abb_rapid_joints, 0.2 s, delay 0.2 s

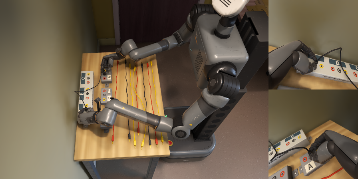R joints 3 23 -24 108 5 -54 98, 598 -148 50, 38 67 -64, 73 -64 -24, 0, tips 15 33 124, 24 55 125, 6 45 63, -14 43 57. L joints 23 17 -13 87 34 -57 61, 690 129 75, 13 -76 -63, -90 -36 24, 0, tips 14 -37 122, 25 -59 124, 6 -45 64, -14 -43 57. Torso joints 661. Base. Camera 480 724 1187, -4 -54 -84, -100 6 1
T_ROB_R: MoveAbsJ [3.2,23.5,-24.3,108.1,5.4,-54.3,98.3], vmax, fine, tool0;
T_ROB_R: g_MoveTo 0.5;
T_ROB_R: Set_thumb [14.5,33.2,123.7];
T_ROB_R: Set_index [24.2,55.4,125.3];
T_ROB_R: Set_middle [5.6,44.9,63.3];
T_ROB_R: Set_ring [-13.6,42.9,56.8];
T_ROB_L: MoveAbsJ [23.5,16.9,-12.8,86.7,33.7,-56.7,61.2], vmax, fine, tool0;
T_ROB_L: g_MoveTo 0.0;
T_ROB_L: Set_thumb [14.0,-36.6,122.5];
T_ROB_L: Set_index [24.6,-58.6,124.1];
T_ROB_L: Set_middle [5.6,-45.0,63.6];
T_ROB_L: Set_ring [-13.6,-42.8,56.6];
Set_torso [661.1];
Set_base [0.0,0.0,0.0];

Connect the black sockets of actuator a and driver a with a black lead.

T_ROB_R: MoveAbsJ [3.3,23.2,-24.5,107.7,5.1,-54.1,98.5], vmax, fine, tool0;
T_ROB_R: g_MoveTo 6.2;
T_ROB_R: Set_thumb [14.6,28.7,123.8];
T_ROB_R: Set_index [25.3,61.5,125.1];
T_ROB_R: Set_middle [5.6,44.9,65.3];
T_ROB_R: Set_ring [-13.6,41.9,57.8];
T_ROB_L: MoveAbsJ [23.4,16.7,-13.0,86.6,33.6,-56.7,61.2], vmax, fine, tool0;
T_ROB_L: g_MoveTo 2.4;
T_ROB_L: Set_thumb [13.3,-33.7,122.7];
T_ROB_L: Set_index [24.6,-60.0,124.0];
T_ROB_L: Set_middle [5.6,-45.0,63.5];
T_ROB_L: Set_ring [-13.4,-42.4,56.8];
Set_base [-0.1,0.0,0.0];
